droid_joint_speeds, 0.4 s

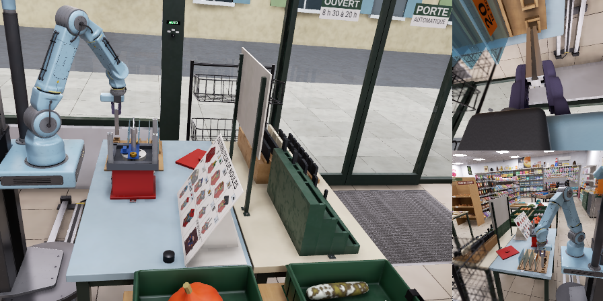R joints -31 17 13 127 -17 43 129, 339 254 964, 1 0 -100, -100 2 -1, 17. Torso joints 501. Base. Camera 433 -1578 1625, 22 88 -42, 98 -20 9

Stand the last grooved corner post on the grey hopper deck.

[-0.01, 0.00, 0.00, 0.00, 0.00, 0.01, 0.00, 1.00, 0.000, 0.000, 0.004, 0.001]
